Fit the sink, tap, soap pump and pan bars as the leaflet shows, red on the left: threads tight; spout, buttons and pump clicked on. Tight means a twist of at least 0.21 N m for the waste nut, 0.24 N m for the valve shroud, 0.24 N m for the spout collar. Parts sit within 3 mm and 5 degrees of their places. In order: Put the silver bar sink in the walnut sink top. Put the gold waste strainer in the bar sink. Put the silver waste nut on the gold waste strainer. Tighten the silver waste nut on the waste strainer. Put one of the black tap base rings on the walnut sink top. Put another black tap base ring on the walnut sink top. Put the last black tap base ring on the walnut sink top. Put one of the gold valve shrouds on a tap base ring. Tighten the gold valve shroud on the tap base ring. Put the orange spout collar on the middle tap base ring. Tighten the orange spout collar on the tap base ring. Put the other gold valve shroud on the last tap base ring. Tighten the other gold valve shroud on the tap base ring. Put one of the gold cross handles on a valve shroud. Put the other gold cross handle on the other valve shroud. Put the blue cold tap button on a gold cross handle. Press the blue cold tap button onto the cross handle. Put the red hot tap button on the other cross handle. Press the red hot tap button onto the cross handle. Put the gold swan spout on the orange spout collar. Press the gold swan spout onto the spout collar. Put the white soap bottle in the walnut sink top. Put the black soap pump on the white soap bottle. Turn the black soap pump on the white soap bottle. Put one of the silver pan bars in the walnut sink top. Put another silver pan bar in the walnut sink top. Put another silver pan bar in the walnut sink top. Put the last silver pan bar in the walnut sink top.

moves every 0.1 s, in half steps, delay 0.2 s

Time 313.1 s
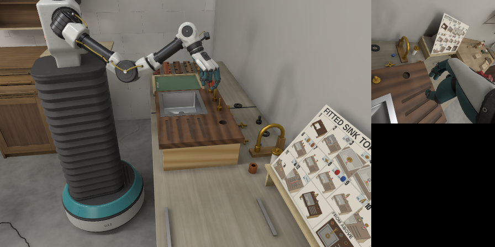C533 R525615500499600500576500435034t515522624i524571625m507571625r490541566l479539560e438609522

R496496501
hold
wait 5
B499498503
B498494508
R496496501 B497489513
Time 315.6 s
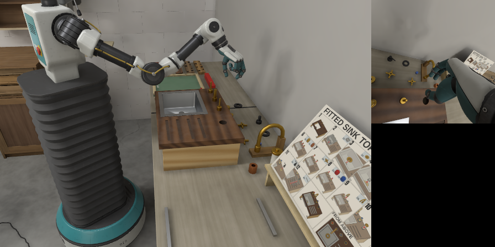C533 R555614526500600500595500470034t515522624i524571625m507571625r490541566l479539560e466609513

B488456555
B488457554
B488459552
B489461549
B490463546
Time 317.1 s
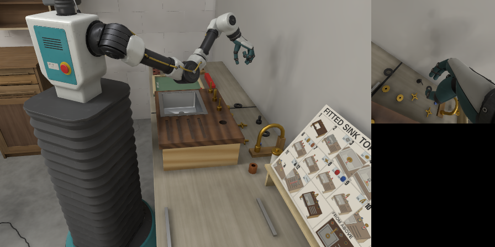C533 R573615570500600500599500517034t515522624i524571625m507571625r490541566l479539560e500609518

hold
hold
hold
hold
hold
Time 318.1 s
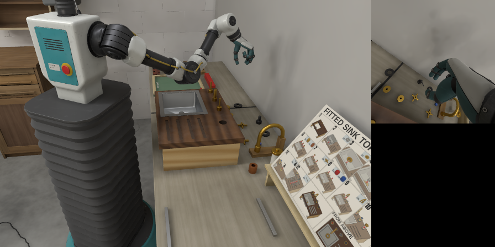C533 R573616571500600500598500518034t515522624i524571625m507571625r490541566l479539560e501610517

R499546498e505550496
R496544498e504548499
R496540498500500500500e504546499
R496540498e504546499
R497536500e506544501
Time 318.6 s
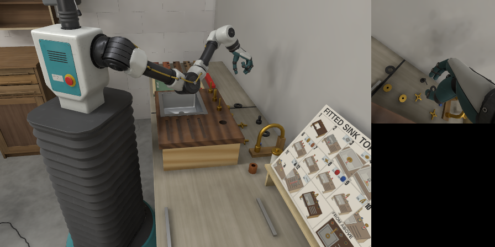C533 R573629571500600500598500518034t515522624i524571625m507571625r490541566l479539560e501623517

R497538500e507546500
R497540500e506548498
R498540497e506548498
R498536497e507546500
R496526498e510542503
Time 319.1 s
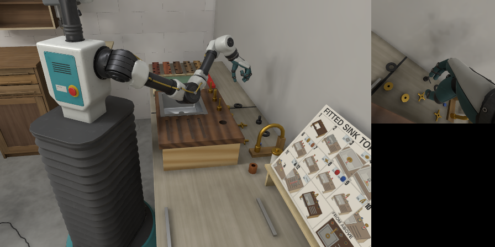C533 R573639571500600499598500518034t515522624i524571625m507571625r490541566l479539560e502635517

R497512500e508528504
R497500500
hold
hold
hold
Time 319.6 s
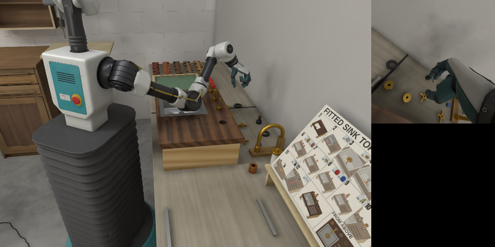C533 R573647571500600499598500518034t515522624i524571625m507571625r490541566l479539560e504643518

hold
R513510480500490500500t500494500i500507500m500507500
R533522457500478500500t500486500i500514500m500514500
R558538428500462500500
R572548413502452499500
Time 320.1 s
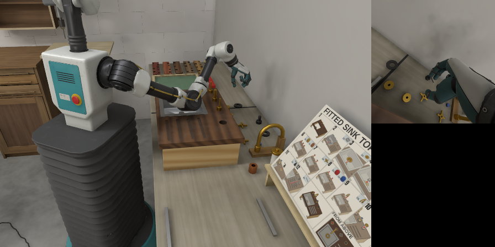C533 R573647570500600499598500520036t515521624i524572625m507572625r490541566l479539560e504643516

R582556403502446499500
R582554403503446500500
R578552408503448500500
R574552412502450499500
R562566426502460499500
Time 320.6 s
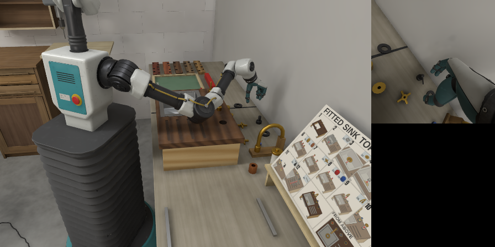C533 R590658552500600499585501552061t514509624i524585625m507585625r490541566l479539560e516636483

R548582444502470499500
R526590465500480500500
R508576484
R498548497
R494520499
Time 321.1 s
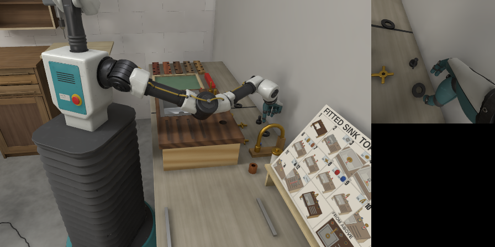C533 R606678534499600500562500579061t514508624i524585625m507585625r490541566l479539560e518631484

R495502496500500497500
R493496498
hold
hold
hold
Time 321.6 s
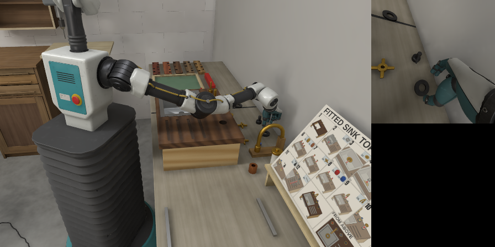C533 R607685534500600500560500580061t514508624i524585625m507585625r490541566l479539560e518632487

hold
hold
R493494498
hold
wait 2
R493518498
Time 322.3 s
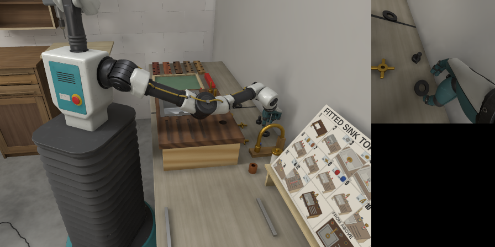C533 R607685534500600500561500580061t514508624i524585625m507585625r490541566l479539560e518633486

R495542496
R493552498
R495544496
R493534498
R493524498
R492510499
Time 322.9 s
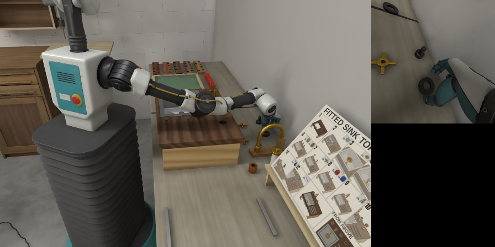C533 R607693534500600500561500580061t514508624i524585625m507585625r490541566l479539560e517633491

hold
Rt501500500
Rm500501500
Rm499501501
Rt500506500i500494500m500495500
hold
R493496498i500494500m500495500
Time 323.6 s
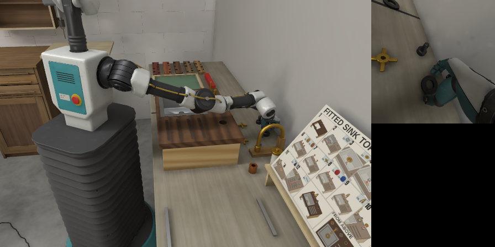C533 R607697534500600500560500580061t515508624i524585625m507585625r490541566l479539560e517632496

Rt500506500i500495500m500496500
Ri500495500m500496500
Rt500505500i500496500m500496500
Rt500500501i500501500m500496500
Ri500501500m500496500
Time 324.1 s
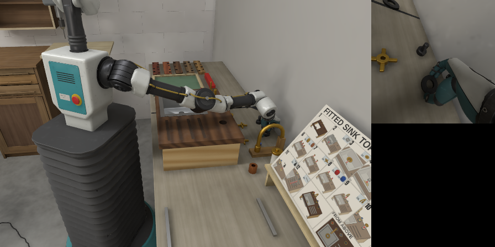C533 R607697534500600500560500580049t515513624i524577625m507578625r490541566l479539560e517632496

Rt500502500i500499500m499500500
Rt501507499i500496500m500498500r500500499l500500499
Rt501511498i499495499m500497499r500500497l500500497
Ri499496500m500496499l501500497
Rt500510499i499495500m500495499r500500497
Rr500500497l501501498
R492490496i500495499l500500498
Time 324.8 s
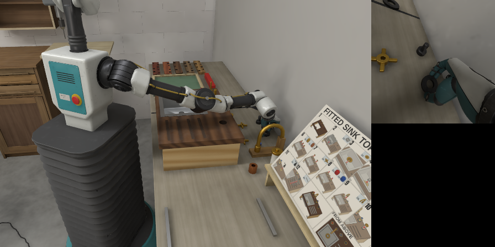C533 R607697534500600500560500580046t515515624i524576625m506576625r490541563l479539557e517632496

R492482496r500500497l500500498
R493474498l500500498
R492468499r500501497l500501498
R490456503
R484438509500498500500r500501498l500501498
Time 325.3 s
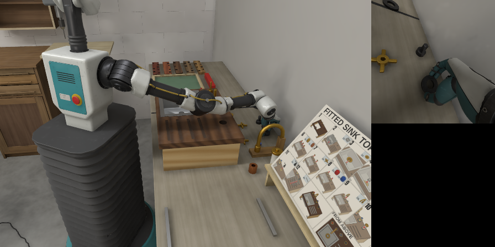C533 R607695533500600500560500580045t515515624i524575625m506576625r490540559l479540554e517633493

R468420527500494500500
R448414547500490500500
R430414563502488499500t501510499r500501499l500501499
R419418569502486499500
R411420568500484500500
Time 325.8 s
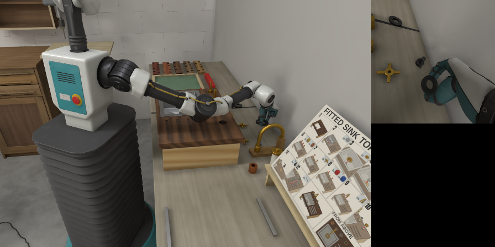C533 R602681539500600500558500582045t514515624i524575625m506576625r490541557l478541552e517634482

R408420564501484502500
R406420558501484502500
R402420556500484500500
R399420549500484500500
R395422544500486500500
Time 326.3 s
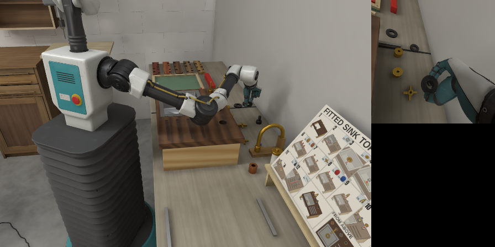C533 R581662555501600500547499588045t515515624i524575625m506575625r490542556l478542551e518631474

R393424538501486502500
R393426534501486502500
R393430528501486502500
R398434524500486500500
R418448517500490500500
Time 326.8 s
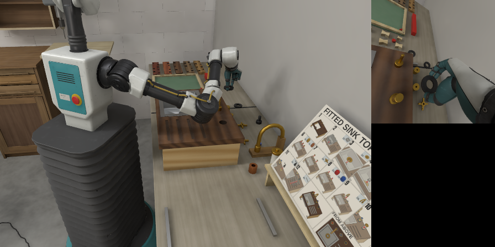C533 R556644565501600500536499593045t515515624i524575625m506575625r490542556l478542551e518629475

R442462513500492500500
R469478506
hold
hold
R497496500
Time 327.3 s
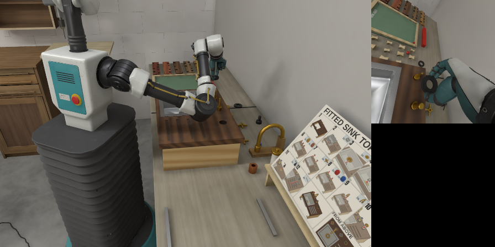C533 R538633569502600501528499596045t515515624i524575625m506575625r490542556l478542551e518633482

hold
hold
hold
R500496503
hold
hold
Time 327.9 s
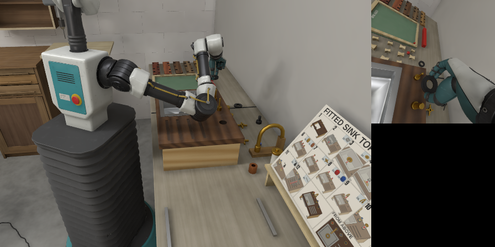C533 R538633569501600501528499596045t515515624i524575625m506575625r490542556l478542551e518633482

hold
hold
B502503497
B506507492
B511513486
B516519480
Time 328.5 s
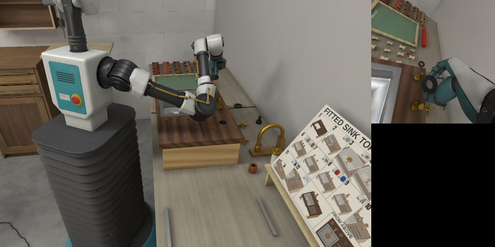C533 R538633569501600501528499596045t515515624i524575625m506575625r490542556l478542551e517633483

B521524474
B525529469
B529533464
B533537459
B537541454
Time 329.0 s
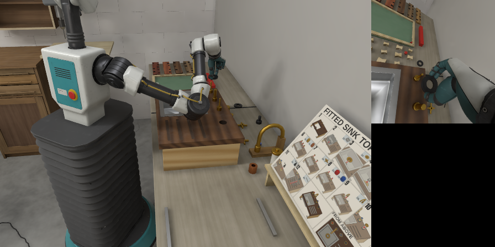C533 R537633570501600501536499593045t515515624i524575625m506575625r490542556l478542551e509633487

B541545450
B543548447
R498498507 B545549445
B547551443
B548552441
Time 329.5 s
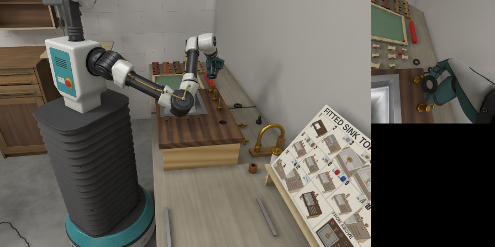C533 R536633572501600500552499585045t515515624i524575625m506575625r490542556l478542551e494633495

B549554439
B549554440
B549553441
B549552441
B547551443
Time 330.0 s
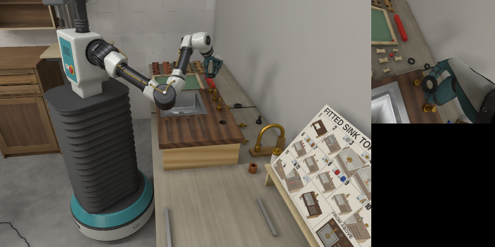C533 R535633575501600500569499572045t515515624i524575625m506575625r490542556l478542551e477633509

B545549445
B542546448
B539544451
B536540456
B532536460
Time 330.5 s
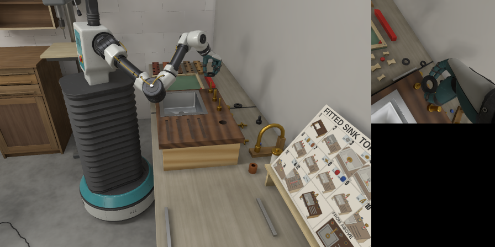C533 R535633578501600500583499556045t515515624i524575625m506575625r490542556l478542551e464633525

B529532464
B524527470
B519522476
B514517482
B510512487
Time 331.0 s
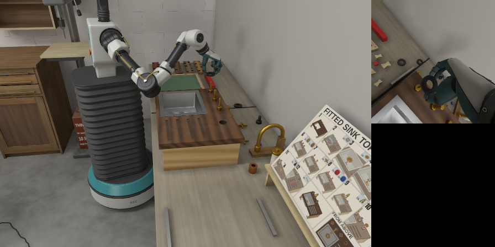C533 R535633580501600499590499543045t515515624i524575625m506575625r490542556l478542551e457633538

B505506493
hold
hold
R502512499
R507526500500502500500
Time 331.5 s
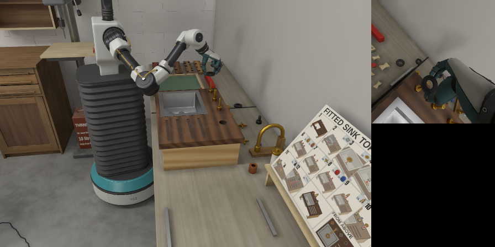C533 R535633581501600499592499540045t515515624i524575625m506575625r490542556l478542551e455633541

R507534502499502498500
R504530502
R501518502
hold
hold
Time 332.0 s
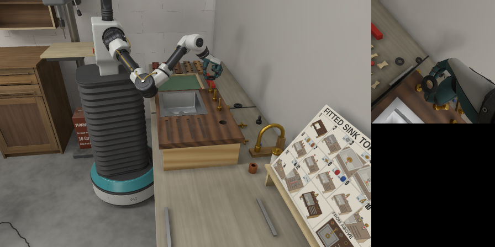C533 R536639580502600499592499539045t515515624i524575625m506575625r490542556l478542551e453636541

hold
R498506504502500499500
R498516504
R498524501
R498526501
R498534501
